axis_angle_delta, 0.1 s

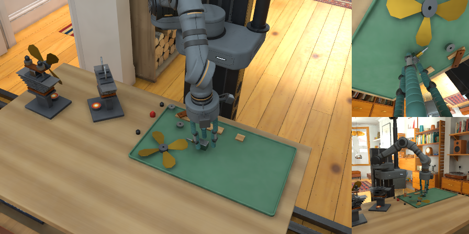R 436 178 41, -13 8 -99, -2 -100 -8, 42. Base. Camera 1233 449 899, -67 -32 -67, -45 89 3

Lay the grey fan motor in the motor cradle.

position: 0.0 0.0 -0.5; rotation: 0.46 -0.87 0.17 0.1
base: 0.0 0.0 0.0
